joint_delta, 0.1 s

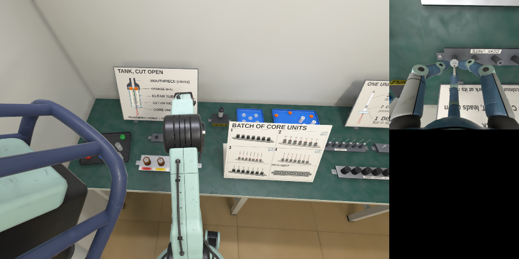R joints -6 35 87 -1 49 -54, 535 60 69, 0 0 -100, 49 87 0, 20, tips 0 -18 146, 16 9 146, -16 9 146. Torso joints 218. Base. Camera -38 -29 996, 54 4 -84, 6 -100 -2

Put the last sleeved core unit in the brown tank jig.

R500500500500500500491t500505500i496498500m504498500 B500500500
